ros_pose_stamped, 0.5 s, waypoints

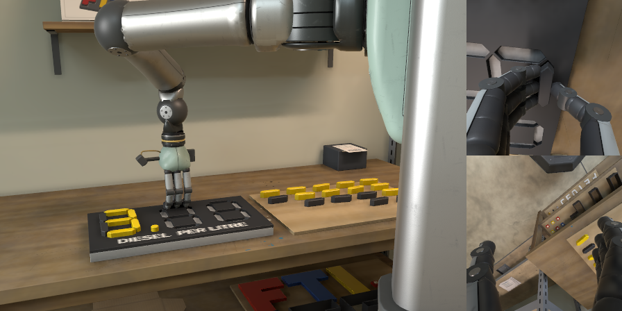R 397 -144 277, 0 0 -100, 0 100 0, 126, tips 0 -75 145, 23 74 147, 0 74 147, -23 74 147. L 337 611 48, -1 0 -100, 80 60 -1, 11, tips 0 16 144, 23 -13 147, 0 -13 147, -23 -13 147. Base. Camera -683 144 425, 93 28 -23, 29 -96 -1
right_pose: {position: {x: 0.3969, y: -0.1441, z: 0.2766}, orientation: {x: 0.000, y: -1.000, z: 0.001, w: 0.001}}
right_gripper: {position: 0.1261}
right_thumb: {thumb_x: 0.0000, thumb_y: -0.0753, thumb_z: 0.1451}
right_index: {index_x: 0.0230, index_y: 0.0736, index_z: 0.1467}
right_middle: {middle_x: 0.0000, middle_y: 0.0736, middle_z: 0.1467}
right_ring: {ring_x: -0.0230, ring_y: 0.0736, ring_z: 0.1467}
left_pose: {position: {x: 0.3371, y: 0.6112, z: 0.0481}, orientation: {x: -0.447, y: -0.895, z: 0.002, w: 0.005}}
left_gripper: {position: 0.0115}
left_thumb: {thumb_x: 0.0000, thumb_y: 0.0161, thumb_z: 0.1444}
left_index: {index_x: 0.0230, index_y: -0.0126, index_z: 0.1466}
left_middle: {middle_x: 0.0000, middle_y: -0.0131, middle_z: 0.1467}
left_ring: {ring_x: -0.0230, ring_y: -0.0134, ring_z: 0.1467}
base: {forward: 0.0000, left: 0.0000, turn_left: 0.000}

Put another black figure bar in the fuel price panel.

right_pose: {position: {x: 0.3964, y: -0.1438, z: 0.2768}, orientation: {x: 0.000, y: -1.000, z: 0.000, w: 0.001}}
left_pose: {position: {x: 0.3368, y: 0.6114, z: 0.0455}, orientation: {x: -0.447, y: -0.894, z: 0.001, w: 0.005}}
left_gripper: {position: 0.0000}
left_thumb: {thumb_x: 0.0000, thumb_y: 0.0111, thumb_z: 0.1434}
left_index: {index_x: 0.0230, index_y: -0.0097, index_z: 0.1456}
left_middle: {middle_x: 0.0000, middle_y: -0.0100, middle_z: 0.1457}
left_ring: {ring_x: -0.0230, ring_y: -0.0103, ring_z: 0.1456}
base: {forward: -0.0002, left: -0.0002, turn_left: 0.000}
